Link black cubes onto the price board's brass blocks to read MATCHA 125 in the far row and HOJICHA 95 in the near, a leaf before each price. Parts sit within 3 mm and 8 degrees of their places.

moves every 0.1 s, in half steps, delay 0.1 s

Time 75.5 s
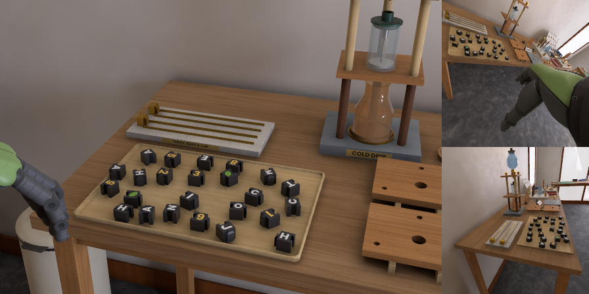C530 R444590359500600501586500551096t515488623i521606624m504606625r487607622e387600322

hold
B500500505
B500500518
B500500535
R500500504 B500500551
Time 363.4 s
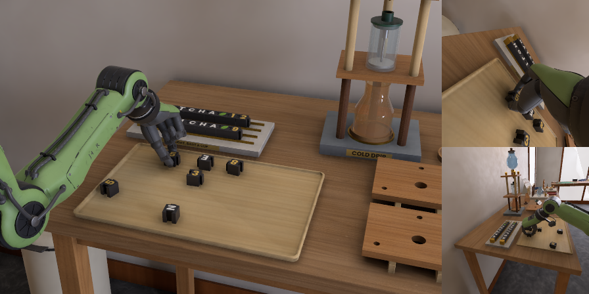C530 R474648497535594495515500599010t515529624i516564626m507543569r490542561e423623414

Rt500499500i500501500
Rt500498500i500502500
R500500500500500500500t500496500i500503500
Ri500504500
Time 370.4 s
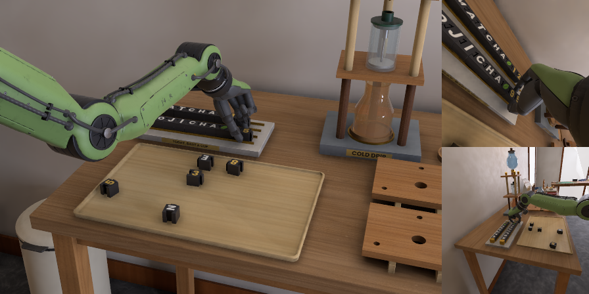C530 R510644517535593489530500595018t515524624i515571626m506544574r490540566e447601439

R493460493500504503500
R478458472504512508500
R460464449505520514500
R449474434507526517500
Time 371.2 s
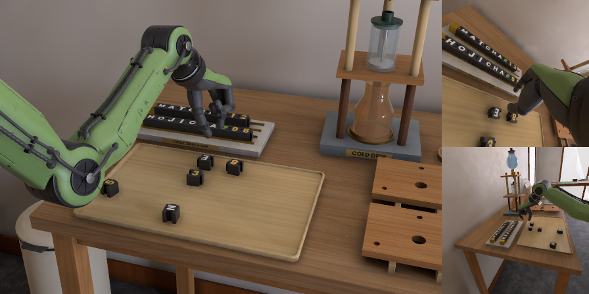C530 R494632498516598490556499583018t515524624i515571626m506544574r490540566e443613425

R446486428511532515500
R453488436511530513500
R460492446509524511500
R466496458506518509500
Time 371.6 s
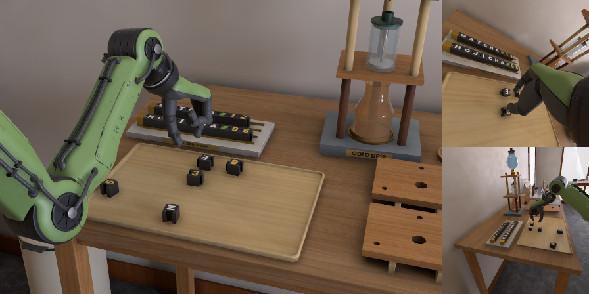C530 R483630484504600497573499569018t515524624i515571626m506544574r490540566e439619412

R477498471505514506500
R488500486
hold
hold
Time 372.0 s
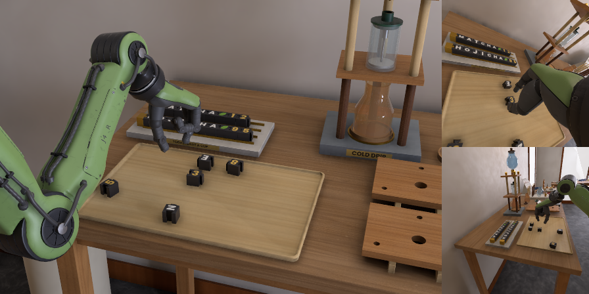C530 R478629479500600500578500563018t515524624i515571626m506544574r490540566e437621405

hold
R500500500 B500500503
B500500514
B500500531
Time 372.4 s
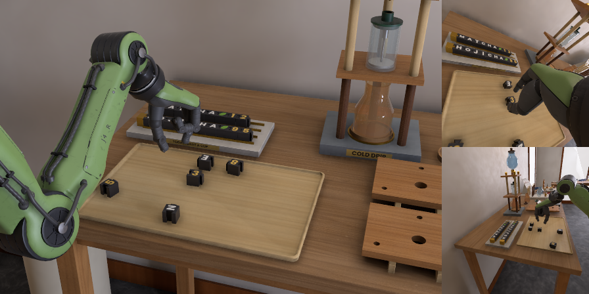C530 R478629479500600500578500563018t515524624i515571626m506544574r490540566e436621406

R499500502 B500500546
B500500549
R499500502 B500500540
B500500521
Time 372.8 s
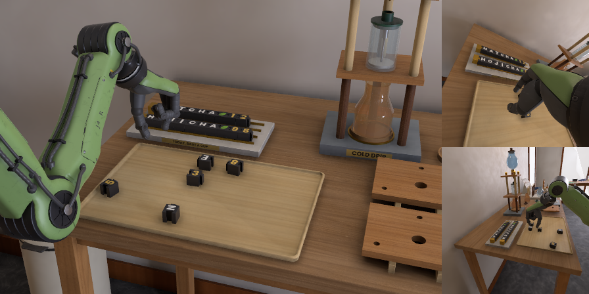C530 R466629494500600500569500573018t515524624i515571626m506544574r490540566e435621415

hold
R501500499
hold
hold
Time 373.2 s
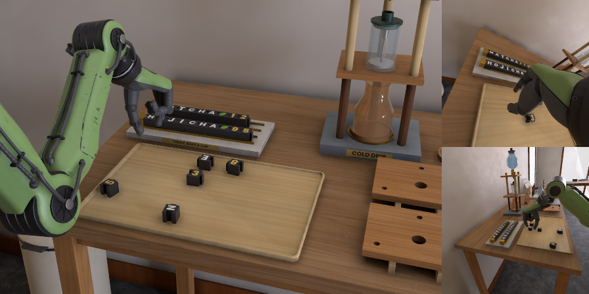C530 R465629496500600500567500574018t515524624i515571626m506544574r490540566e435621417

hold
R484500476500498500500
R466504449500496500500t500496500i499503499
R450514428499494499500
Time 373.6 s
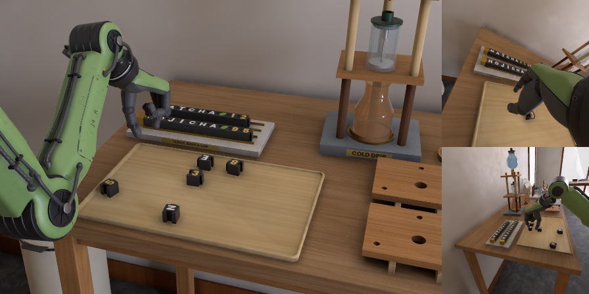C530 R462630493500600500567500574018t515524624i515571626m506544574r490540566e434621416

R445526420499490499500i500503500
R447534422499490499500
R456538434500490500500
R466538452500490500500
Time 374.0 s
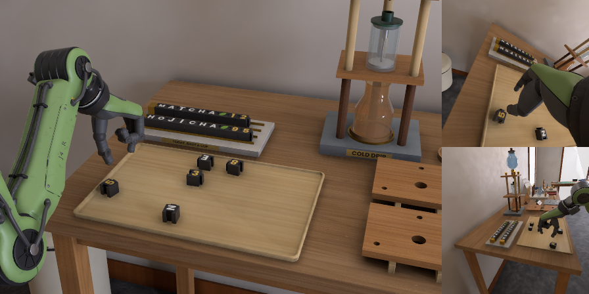C530 R452635476501600500562500579024t515520624i515574626m506544574r490540566e427625397

R476532470500492500500
R487520487
hold
hold
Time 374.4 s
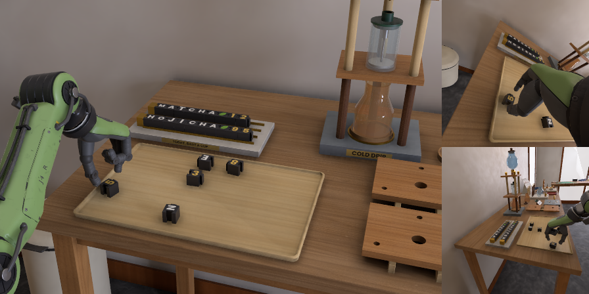C530 R447641470501600500558499582024t515520624i515574626m506544574r490540566e422624385

R500500500
R500502500
R503512503499498499500
R504524507497494497500
R503528506
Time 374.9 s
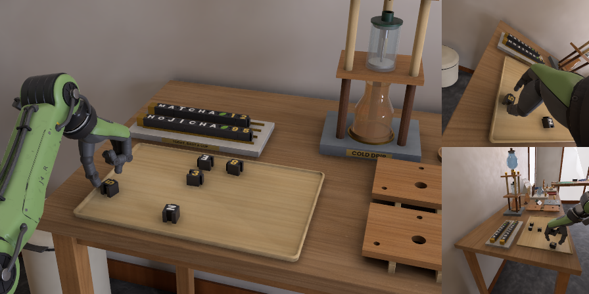C530 R448642471501600499557500582024t515520624i515574626m506544574r490540566e422624385

R501524501t501505500i500495500
R499514499500498500500i500494500
R499504499t500505500i499494499
Rt500504500i500494499
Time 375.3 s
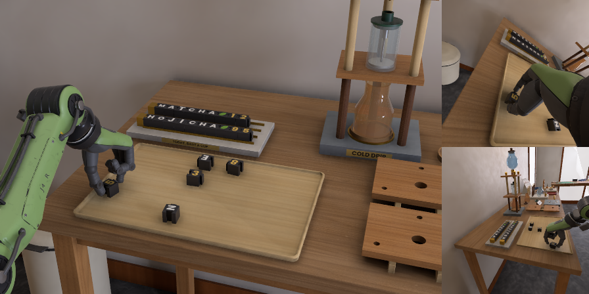C530 R448647471502600498555500583019t515523624i515571626m506544574r490540566e421624384

Rt500504500i500494500
Ri500496500
Rt500502500i500499500
Rt500503499i500498499m500500498r500500498
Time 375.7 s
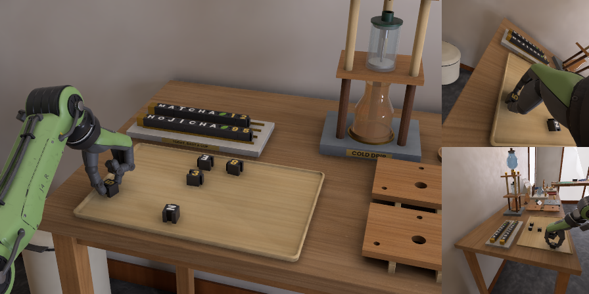C530 R448647471502600498555500584014t515526625i515566626m506544574r490540566e421624383

R500496500t500506499i500495499m500500497r500500497
R500480500500502500500
R506462503500506500500i501495499m500500497r500500497
R530462518500514500500i501495499m500500497r500501498
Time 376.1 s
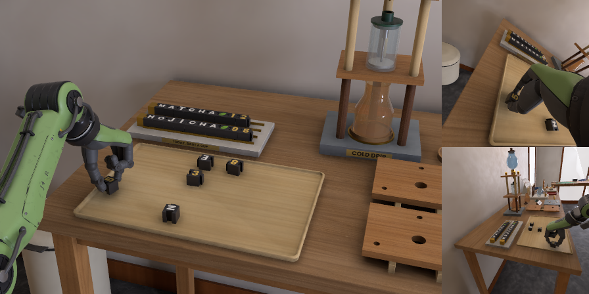C530 R448644471502600498556500583013t515527624i515566626m506544571r490540563e421624384

R558472535500522500500
R578486546500526500500
R585498548500526500500
R569514538500520500500
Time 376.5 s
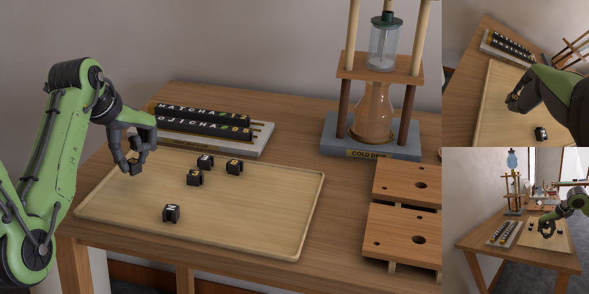C530 R461639479502600498569500573013t515527625i515566626m506544569r490541561e431624394

R548528525500510500500
R524534513
R508532503503500500500
R503522497511518508500
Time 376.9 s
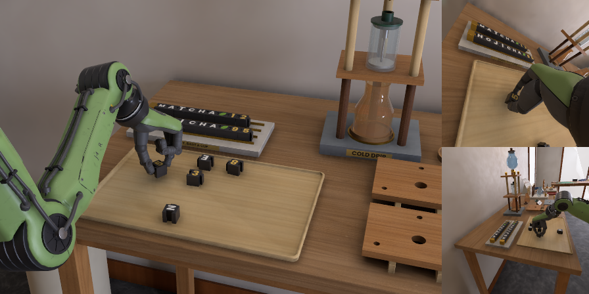C530 R470645484501600498573501568013t515527625i515566626m506544569r490541561e436622400

R503510494521538516500
R503504492535550521500
R503506489542552523500
R503506489547544521500
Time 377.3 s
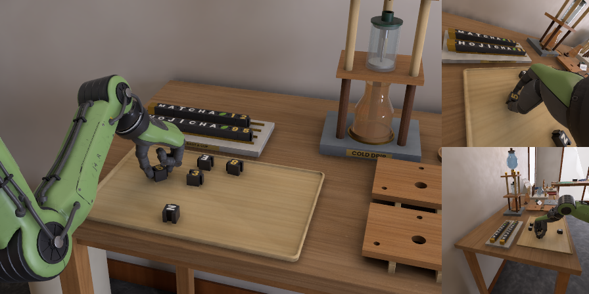C530 R470647484491598519589499545013t515527624i515566626m506544569r490541561e436622395

R501506490542530517500t501504499i500496499r500500499
R500504494525516508500t500501500i500499500r500500499
Rt500499500i500501500r500500501
Rt499498500i500502500r500500501
